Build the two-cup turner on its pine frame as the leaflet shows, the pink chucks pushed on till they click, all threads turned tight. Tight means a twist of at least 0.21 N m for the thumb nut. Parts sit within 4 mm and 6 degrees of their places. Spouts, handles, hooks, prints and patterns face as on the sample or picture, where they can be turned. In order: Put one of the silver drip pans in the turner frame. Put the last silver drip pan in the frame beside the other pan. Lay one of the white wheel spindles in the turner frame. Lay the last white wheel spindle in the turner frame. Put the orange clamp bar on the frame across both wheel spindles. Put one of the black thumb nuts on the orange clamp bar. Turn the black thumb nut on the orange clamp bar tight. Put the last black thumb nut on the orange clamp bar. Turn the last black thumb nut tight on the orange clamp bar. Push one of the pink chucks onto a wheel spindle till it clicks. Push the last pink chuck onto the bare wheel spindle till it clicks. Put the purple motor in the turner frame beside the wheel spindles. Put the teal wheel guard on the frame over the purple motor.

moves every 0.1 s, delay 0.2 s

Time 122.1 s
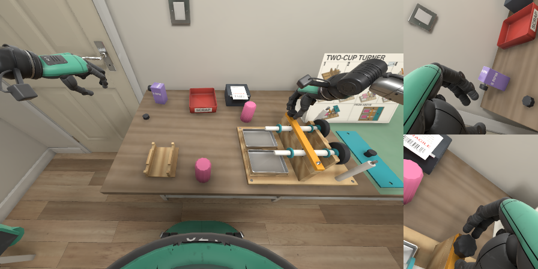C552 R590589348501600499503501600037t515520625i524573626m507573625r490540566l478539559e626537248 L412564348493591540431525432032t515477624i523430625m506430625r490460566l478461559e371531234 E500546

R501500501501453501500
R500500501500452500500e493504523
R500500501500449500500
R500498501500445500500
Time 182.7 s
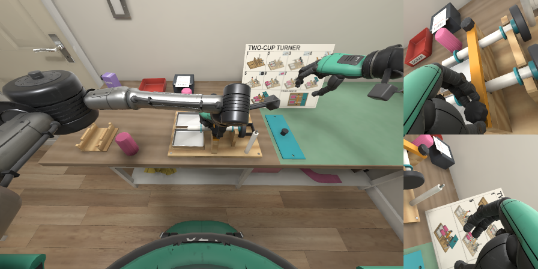C552 R589564349507591540431475568041t515519624i524575626m506575626r490540566l478539560e628531235 L512590324500600499517499401027t516474624i524432626m506433625r490460566l478461560e433540300 E500546

L499499500499558499500t500485496r500500497
L499499499500556499500r500500497l501500498
L499499500500553499500i499509497l501500498
L499499500500549499500t499486496r500500497l500500498
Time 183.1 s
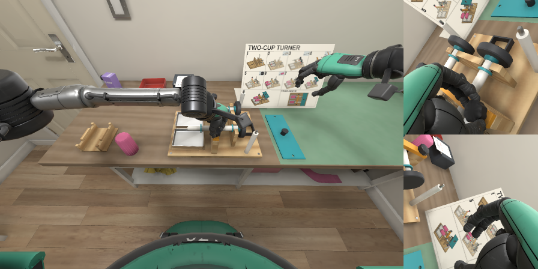C552 R589564349507591540431475568041t515519624i524575626m506575626r490540566l478539560e628532235 L512590324499600499440498420023t516472624i524434626m506434625r490460563l479461557e414538294 E500546

L499499500500547499500r500500497l500500498
L499499500499547499500
L499499500499549499500m500510496r500499497l500499498
L499499500499552499500
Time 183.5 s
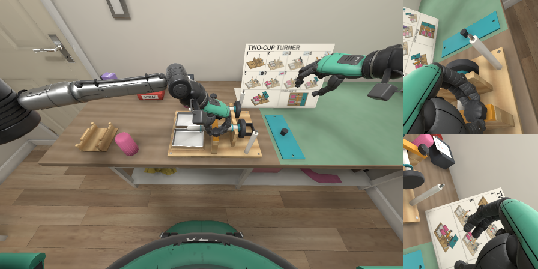C552 R589564349507591540431475568041t515519624i524575626m506575626r490540566l478539560e628531235 L512590324499600500403499476023t516472624i524434625m506434626r490460559l479461554e409538292 E500546

L499499500499555499500e536509514
L500499500499550499500r499499499l500499499
L500499500500540500500t500489497i499507498m499508497
L499499500500524500500t500496499i499502499m500503499r500499500
